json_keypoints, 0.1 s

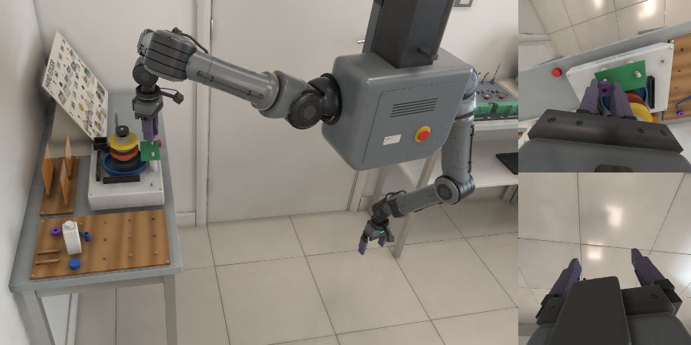R 170 -270 378, 0 0 -100, 11 -99 0, 94. L 364 554 950, 0 0 -100, -81 59 0, 26. Base. Camera -875 790 1777, 71 -35 -61, -39 -92 8
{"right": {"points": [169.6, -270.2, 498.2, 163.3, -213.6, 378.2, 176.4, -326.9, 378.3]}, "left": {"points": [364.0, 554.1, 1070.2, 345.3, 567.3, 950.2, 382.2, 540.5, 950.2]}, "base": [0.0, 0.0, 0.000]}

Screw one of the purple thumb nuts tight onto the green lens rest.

{"right": {"points": [169.6, -270.3, 498.3, 163.3, -213.8, 378.2, 176.4, -327.1, 378.3]}, "left": {"points": [362.5, 552.9, 1061.2, 354.0, 558.6, 941.2, 370.4, 546.7, 941.2]}, "base": [0.1, 0.0, 0.000]}
